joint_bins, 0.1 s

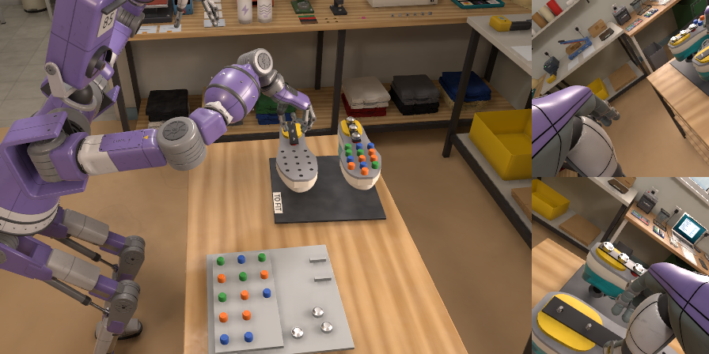R joints 133 16 -77 69 61 -86 54, 680 -36 188, 0 0 -100, 100 -6 0, 33, tips 15 23 125, 24 71 126, 6 70 126, -10 40 66. L joints 159 70 -67 105 95 -110 35, 421 330 358, 0 0 -100, -100 0 0, 96, tips 15 12 123, 21 -106 124, 4 -106 125, -13 -107 122. Torso joints 299. Base. Camera 494 -1205 911, 7 79 -60, 100 -10 -1

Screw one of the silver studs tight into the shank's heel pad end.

128 128 128 128 128 128 128 87 128 128 128 128 128 128 128 128 128 128 128 128 128 128 128 128 128 128 128 255 128 128 128 128 128 128 128 128 128 128 128 128 128 128 128 128
